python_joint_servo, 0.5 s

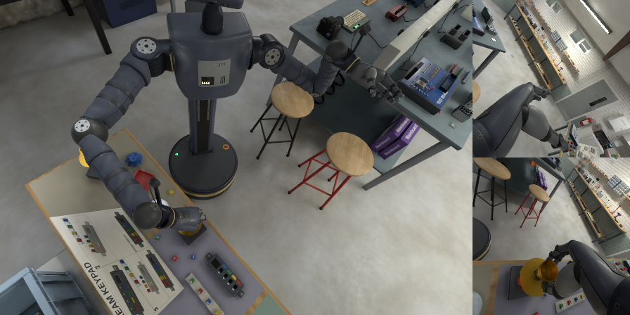R joints 81 40 -83 70 115 -70 -63, 601 -183 1018, -1 -1 -100, 6 100 -1, 37, tips 13 19 124, 24 72 125, 6 71 124, -9 40 61, -21 39 55. L joints 15 56 40 140 29 -95 125, 429 483 1370, 100 -9 -3, -8 -99 14, 96, tips 15 12 123, 21 -106 124, 4 -106 125, -13 -107 122, -28 -104 102. Torso joints 764. Base. Camera 791 -183 1847, -42 24 -87, 25 96 14
right.servo_j([1.408, 0.700, -1.445, 1.226, 2.009, -1.226, -1.097])
right.gripper.move(0.037)
right.move_thumb(0.013, 0.019, 0.124)
right.move_index(0.024, 0.072, 0.125)
right.move_middle(0.006, 0.071, 0.124)
right.move_ring(-0.009, 0.040, 0.061)
right.move_little(-0.021, 0.039, 0.055)
left.servo_j([0.265, 0.982, 0.699, 2.443, 0.514, -1.650, 2.176])
left.gripper.move(0.096)
left.move_thumb(0.015, 0.012, 0.123)
left.move_index(0.021, -0.106, 0.124)
left.move_middle(0.004, -0.106, 0.125)
left.move_ring(-0.013, -0.107, 0.122)
left.move_little(-0.028, -0.104, 0.102)
torso.move(0.764)
base.move(0.000, 0.000, 0.000)

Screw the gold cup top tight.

right.servo_j([1.537, 0.861, -1.673, 1.643, 1.469, -0.811, 0.121])
right.gripper.move(0.023)
right.move_thumb(0.019, 0.046, 0.117)
right.move_index(0.022, 0.057, 0.122)
right.move_middle(0.005, 0.059, 0.120)
right.move_ring(-0.010, 0.041, 0.057)
right.move_little(-0.021, 0.040, 0.052)
left.servo_j([0.264, 0.980, 0.702, 2.441, 0.515, -1.648, 2.173])
